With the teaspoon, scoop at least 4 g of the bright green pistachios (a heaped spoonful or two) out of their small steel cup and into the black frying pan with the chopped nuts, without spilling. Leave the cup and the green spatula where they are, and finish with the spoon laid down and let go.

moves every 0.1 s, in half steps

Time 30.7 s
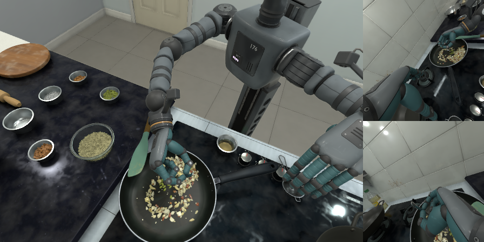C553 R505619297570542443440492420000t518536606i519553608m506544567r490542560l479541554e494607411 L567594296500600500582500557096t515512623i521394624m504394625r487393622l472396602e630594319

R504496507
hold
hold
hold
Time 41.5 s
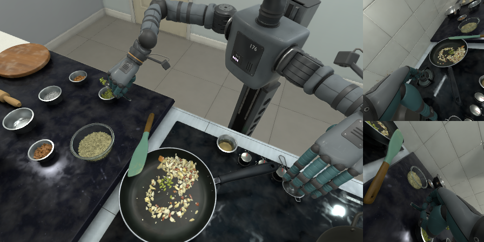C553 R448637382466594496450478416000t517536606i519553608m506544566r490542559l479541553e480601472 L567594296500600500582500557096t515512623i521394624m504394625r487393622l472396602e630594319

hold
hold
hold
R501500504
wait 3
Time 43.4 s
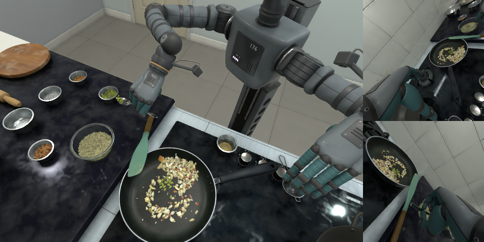C553 R476624349468594489469479407000t517536606i519553608m506544566r490542559l479541553e479593444 L567594296500600500582500557096t515512623i521394624m504394625r487393622l472396602e630594319

R565492429500482500500
R565494429499484501500
R566496430497484500500
R565498432499482499500t502503499m500500501r500500501l500500501
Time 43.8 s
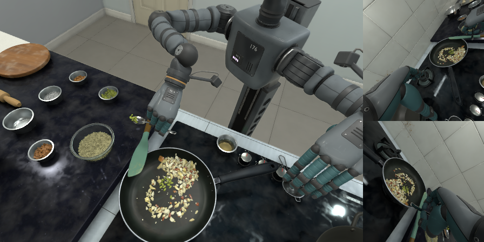C553 R490623333470594485481479404000t517536606i519553608m506544566r490542559l479541553e484592428 L567594296500600500582500557096t515512623i521394624m504394625r487393622l472396602e630594319

R562498431499482499500
R560500433497482497500e536498440
R560500436497484497500
R559498437497486497500e545492445
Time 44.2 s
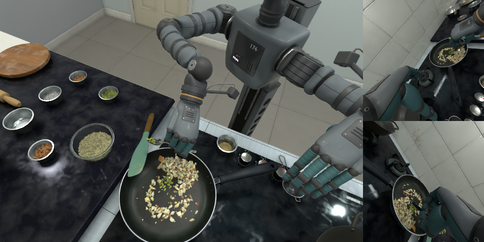C553 R504623317474595481493479403000t518535607i519552607m506544567r490542560l479541554e492592414 L567594296500600500582500557096t515512623i521394624m504394625r487393622l472396602e630594319

R556498437496488496500e549490447
R549498438496490493500e552494450
R543502444492494486500t500504498i500497499e546500458
R537504452486498477500e533510471
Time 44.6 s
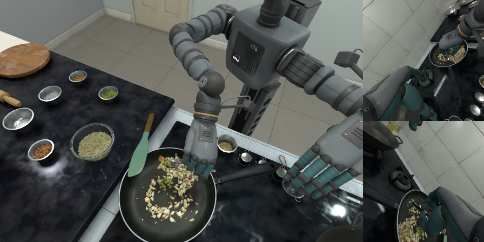C553 R515624303484596476497475403000t518535607i519552608m506544567r490542560l479541554e502590403 L567594296500600500582500557096t515512623i521394624m504394625r487393622l472396602e630594319

R527506465483500469500e516526482
R517506475483500466500e506526492
R509506483485500464500e500520494
R504506490488502464500e496524501
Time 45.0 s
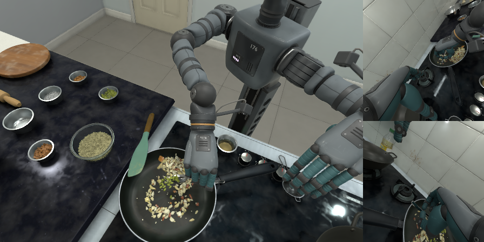C553 R519625296509593465489466407000t518535607i519552608m506544567r490542560l479541554e504594402 L567594296500600500582500557096t515512623i521394624m504394625r487393622l472396602e630594319

R499506493489504463500e496524501
R496506493492506463500
R492504494493510465500
R490502496493510465500e500522497
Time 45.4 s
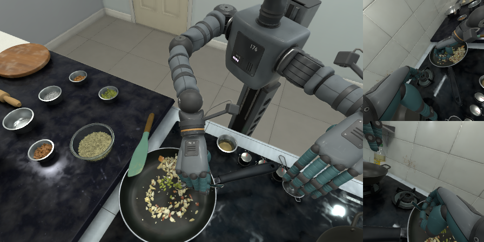C553 R518626293532585459474466410000t518535607i519552608m506544567r490542560l479541554e502600402 L567594296500600500582500557096t515512623i521394624m504394625r487393622l472396602e630594319

R484496498493510465500e497512503
R482492501493508465500e499516501
R482488504492508463500e496518501
R480488505492506463500e497518503
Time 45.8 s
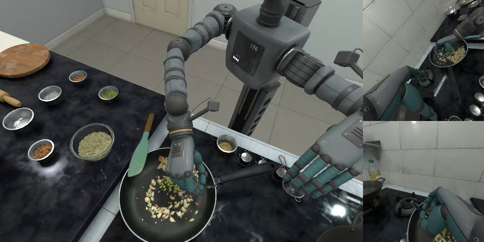C553 R515624292551571452459471413000t518535607i519552608m506544567r490542560l479541554e501603404 L567594296500600500582500557096t515512623i521394624m504394625r487393622l472396602e630594319

R476486507492506463500e497518503
R476486507493506465500e499512504
R477488508493506465500e499514504
R476486510491506465500e497516506
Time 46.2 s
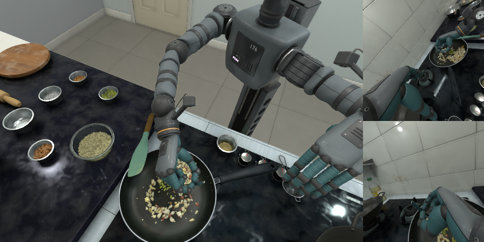C553 R510621293566552446448479417000t518535607i519552608m506544567r490542560l479541554e499605405 L567594296500600500582500557096t515512623i521394624m504394625r487393622l472396602e630594319

R480490508492506472500
R486492508495504480500
R496494507497502489500
hold
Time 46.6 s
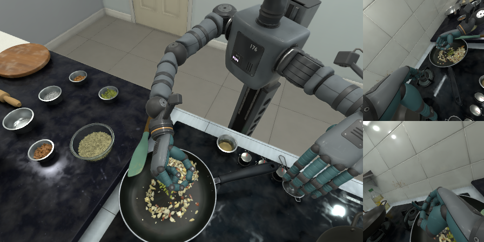C553 R507619293571541442444484419000t518535607i519552608m506544567r490542560l479541554e498608407 L567594296500600500582500557096t515512623i521394624m504394625r487393622l472396602e630594319

hold
hold
Rt500505497
R504496507
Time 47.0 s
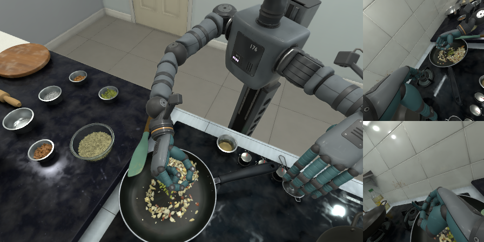C553 R507619293571541442444484419000t518535607i519553608m506544567r490542560l479541554e498608407 L567594296500600500582500557096t515512623i521394624m504394625r487393622l472396602e630594319

hold
hold
hold
R497484511t500506497i501495497m500500498r499500498l500500499
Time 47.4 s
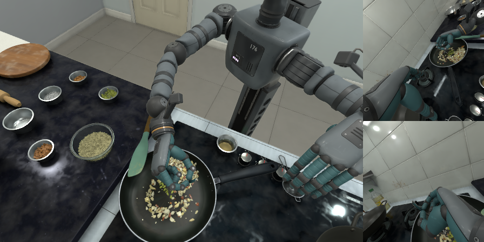C553 R507619293571541442444484419000t518536606i519553609m506544567r490542560l479541554e498608407 L567594296500600500582500557096t515512623i521394624m504394625r487393622l472396602e630594319

R491470520
R481452532500504500500i501494496m500500497r500501497l500501498
R473440546500506500500
R461444563500508500500e455454560 Le497500497
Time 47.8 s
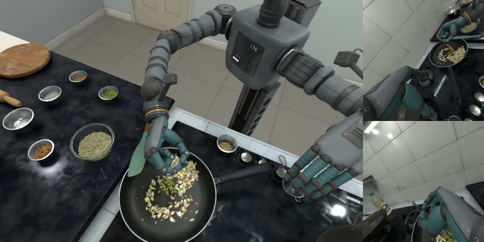C553 R502608301569541440441484421000t518536606i519553609m506544564r490543557l478542552e491602414 L567594296500600500582500557096t515512623i521394624m504394625r487393622l472396602e630594319

R451458576497510500500e454460570
R444474586497510500500e458474583
R441486588499510499500e465486582
R441492588500510500500
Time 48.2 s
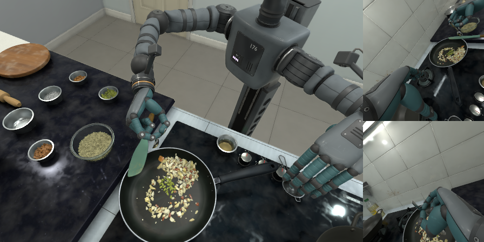C553 R488603319563540434434483427000t518536606i519553609m506544563r490543557l478542552e482594433 L567594296500600500582500557096t515512623i521394624m504394625r487393622l472396602e630594319

R442492587500510500500
R442494587500512500500
R441496588499512501500
R441500588497510500500
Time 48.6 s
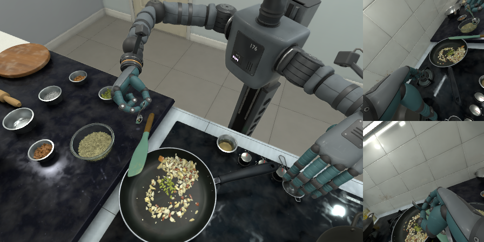C553 R475602337557540428428482433000t518536606i519553609m506544563r490543557l478542552e478594452 L567594296500600500582500557096t515512623i521394624m504394625r487393622l472396602e630594319

R441504588499510499500e500524572
R439510587500510500500e506518569
R442516584500510500500e508526562
R444522583500510500500e512530558
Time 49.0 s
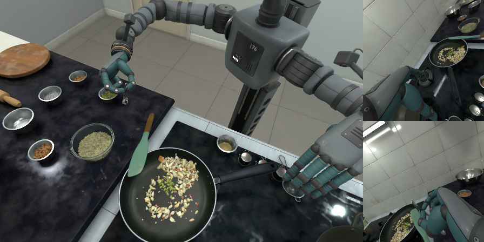C553 R461605356551539423422482440000t518536606i519553609m506544563r490543557l478542552e479599468 L567594296500600500582500557096t515512623i521394624m504394625r487393622l472396602e630594319

R444524583500512500500
R447530580497510500500
R450532574497510500500
R451536570500510500500
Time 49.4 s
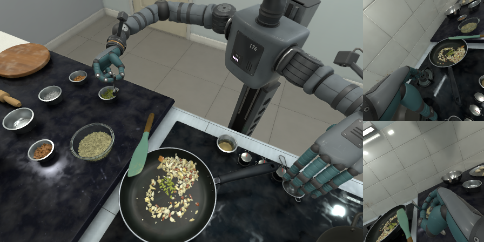C553 R449612373544538419417482447000t518536606i519553609m506544563r490543557l478542552e483606480 L567594296500600500582500557096t515512623i521394624m504394625r487393622l472396602e630594319

R455538566500508500500
R464542555500506500500
R473540541500506500500
R483528525
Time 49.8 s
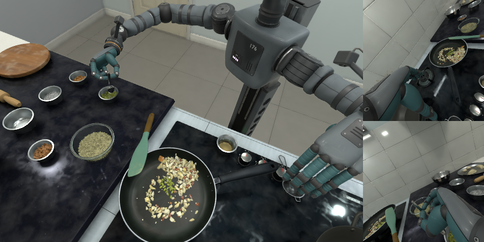C553 R441621383540538417415482451000t518536606i519553609m506544563r490543557l478542552e486611485 L567594296500600500582500557096t515512623i521394624m504394625r487393622l472396602e630594319

R493516515
R498508507
hold
hold
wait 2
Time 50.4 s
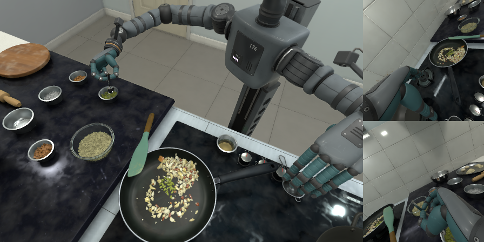C553 R440622384540538417415482451000t518536606i519553609m506544563r490543557l478542552e486612485 L567594296500600500582500557096t515512623i521394624m504394625r487393622l472396602e630594319

R501500499
hold
R501498499
hold
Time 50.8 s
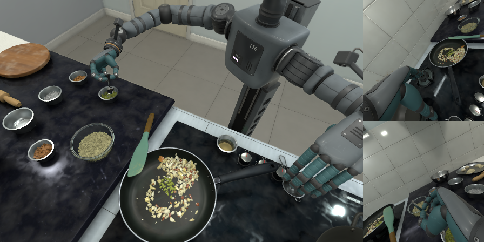C553 R440622384540538417415482451000t518536606i519553609m506544563r490543557l478542552e486612485 L567594296500600500582500557096t515512623i521394624m504394625r487393622l472396602e630594319

hold
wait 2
Re503516497
Re503530492
Re504534490
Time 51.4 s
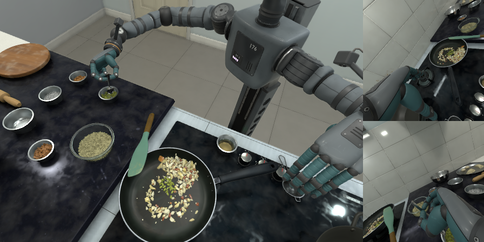C553 R440622384540538417415482451000t518536606i519553609m506544563r490543557l478542552e486615484 L567594296500600500582500557096t515512623i521394624m504394625r487393622l472396602e630594319

R501500501e503530489
Re503528489
Re503530486
Re504534482
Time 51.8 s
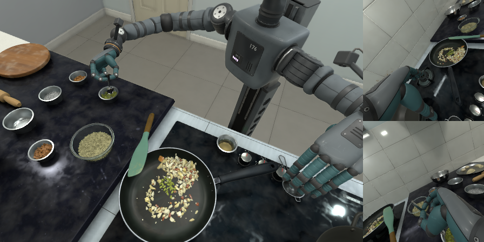C553 R440622384540538417415482451000t518536606i519553609m506544563r490543557l478542552e487622482 L567594296500600500582500557096t515512623i521394624m504394625r487393622l472396602e630595319

Re506534480
Re506534480
R501500501499506501500e507532485
R499500499501512504500e507516499
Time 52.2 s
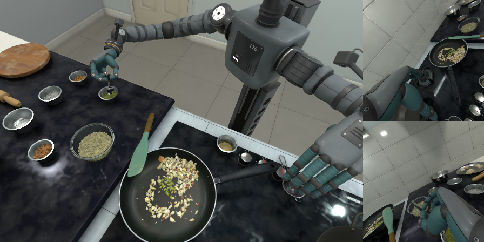C553 R440622384538538416414481452000t518536606i519553609m506544563r490543557l478542552e489629479 L567594296500600500582500557096t515512623i521394624m504394625r487393622l472396602e630595319

R496502499503520509500
R493504498504528510500
R496510499503524509500
R501516499
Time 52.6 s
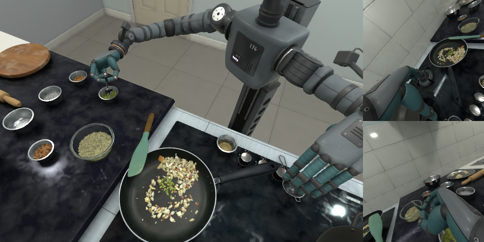C553 R438624383521542412409477467000t518536606i519553609m506544563r490543557l478542552e490627484 L567594296500600500582500557096t515512623i521394624m504394625r487393622l472396602e630595319

R503524500
R503526500i502493495m500501499r499500499l500500499
R503524500
R503520500501500501500
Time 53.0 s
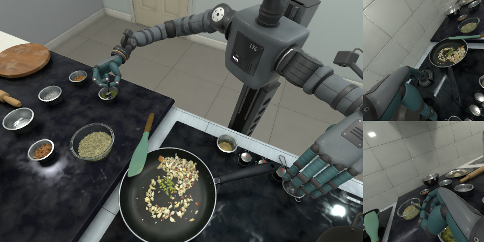C553 R438629382520542412408476468000t518536606i520553609m506545563r490543556l478542551e491629484 L567594296500600500582500557096t515512623i521394624m504394625r487393622l472396602e630594319

R504520499508500506500
R506522494517500512500
R509518492524500516500
R509514492528500517500
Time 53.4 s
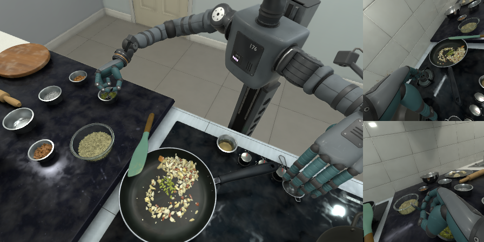C553 R439634381517554417410473465000t517536606i521553609m506545563r489543556l478542551e491629483 L567594296500600500582500557096t515512623i521394624m504394625r487393622l472396602e630595319

R507514493529500519500
R506516494531500520500
R506516497531500520500
R504518499529500519500
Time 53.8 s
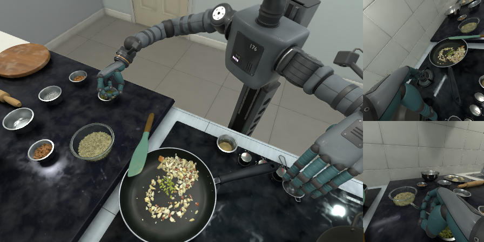C553 R440639380507573432415469458000t517536606i521553609m506545563r489543556l478542551e489627481 L567594296500600500582500557096t515512623i521394624m504394625r487393622l472396602e630595319

R500518503525500517500
R499516504525500517500
R500516506524500516500
R500516506522500514500
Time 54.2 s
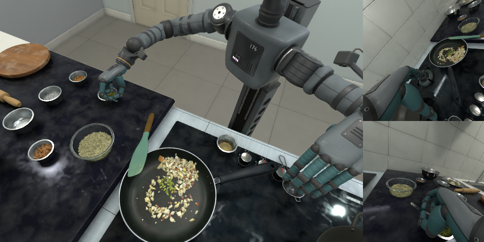C553 R439643381496585448419467452000t517536606i521553609m506545563r489543556l478542551e487626478 L567594296500600500582500557096t515512623i521394624m504394625r487393622l472396602e630595319

R500516506522500514500
R501512501524500516500
R503506497522500514500
R506504494520500512500t501505499
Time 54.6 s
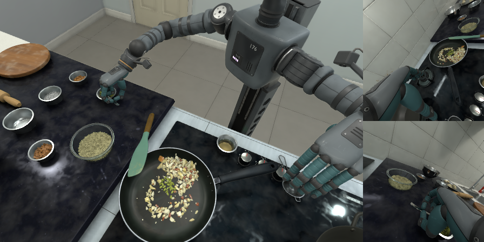C553 R438646381486592464422467446000t517536606i521553609m506545563r489543556l478542551e486626474 L567594296500600500582500557096t515512623i521394624m504394625r487393622l472396602e630595319

R506500494520500512500
R507500496521500513500
R506500497520500514500
R506502494522500514500
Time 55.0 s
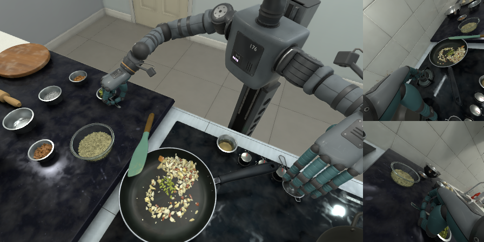C553 R439647380477595479425469441000t517536606i521553609m506545563r489543556l478542551e484625469 L567594296500600500582500557096t515512623i521394624m504394625r487393622l472396602e630595319

R506504494524500516500
R506504494525500517500e491490467
R506506494529500519500t502505497
R504506496529500519500
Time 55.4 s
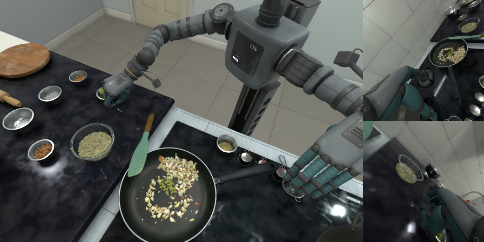C553 R440648379466594495429471436000t517536606i521553609m506545563r489543556l478542551e482624462 L567594296500600500582500557096t515512623i521394624m504394625r487393622l472396602e630595319

R506500497524500516500
R504488499517500512500
R503476500514500509500
R503468500511500506500
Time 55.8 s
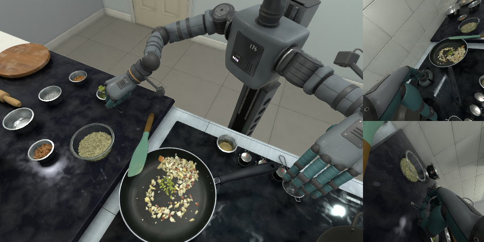C553 R440646379456589511432475431000t518536606i521553609m506545563r489543556l478542551e481622457 L567594296500600500582500557096t515512623i521394624m504394625r487393622l472396602e630595319

R503466500507500504500
R503470500
R501478501
hold
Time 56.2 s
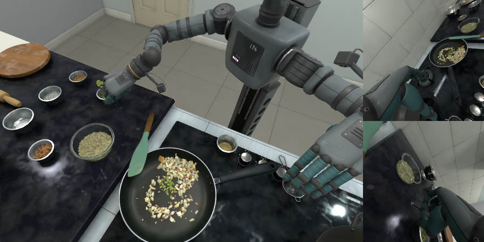C553 R440639378454587515432476430000t518536606i521553609m506545563r489543556l478542551e480619454 L567594296500600500582500557096t515512623i521394624m504394625r487393622l472396602e630595319

hold
hold
hold
R501500504
